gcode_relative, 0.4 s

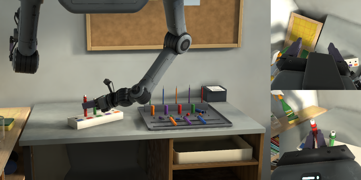R 319 73 94, 47 84 -26, 87 -49 0, 14. L 466 368 326, 40 19 -90, 17 -98 -12, 94. Base. Camera -1459 81 579, 96 -13 -23, -14 -99 0

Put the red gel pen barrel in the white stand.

T1 G91 G1 X-0.8 Y-0.2 Z-17.5 A0.0 B0.0 C0.0 S8.9
